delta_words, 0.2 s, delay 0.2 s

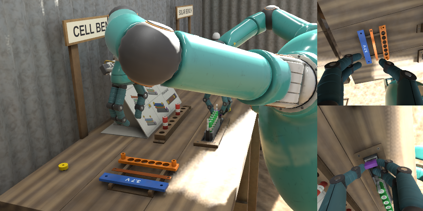R 208 423 1186, 0 100 -3, 78 -2 -62, 18, tips 0 -18 145, 12 22 147, -12 12 145. L -83 280 770, 0 100 1, 60 0 80, 39, tips 0 29 146, 12 -27 146, -12 -27 146. Base. Camera 1322, -1 31 95, 100 4 0

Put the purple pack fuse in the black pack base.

R down 7 close 16t500507497i500489497m500499500 L right 0 close 1t500500500i500500500m500500500 B500500500
